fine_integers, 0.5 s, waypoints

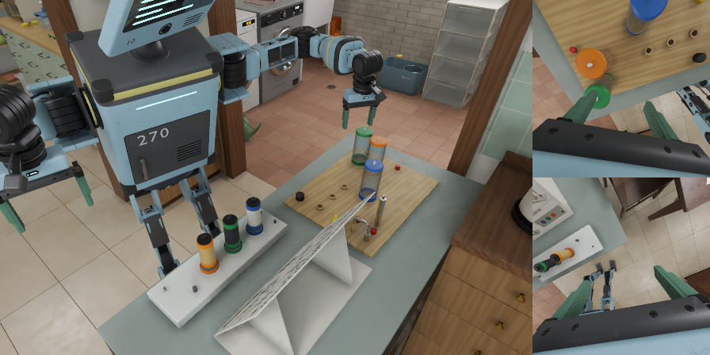R 391 -331 1184, 0 0 -100, 0 -100 0, 110. L 305 582 1020, 0 -1 -100, -36 -93 1, 82. Base. Camera 1023 -263 1650, -65 42 -63, 56 83 -2
39119,-33109,118376,-31404,-36,-47,11000,30515,58227,102006,30813,-5761,32,8171,0,0,0

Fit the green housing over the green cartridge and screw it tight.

39144,-33102,118346,-31413,8,1,11000,29633,63961,100461,31290,-2794,-102,8171,-23,10,-3
